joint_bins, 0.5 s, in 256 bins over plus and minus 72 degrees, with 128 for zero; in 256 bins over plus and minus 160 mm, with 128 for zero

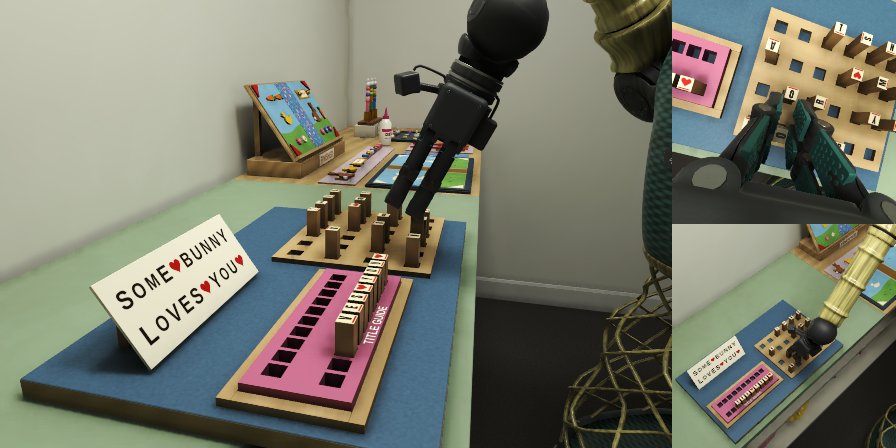R joints 142 0 44 112 -71 -50 113, 667 87 874, 39 -17 -90, -41 -91 0, 15. Torso joints 461. Camera 866 703 1036, -16 -94 -30, -99 16 1

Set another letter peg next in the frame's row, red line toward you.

119 134 144 110 128 126 72 19 128
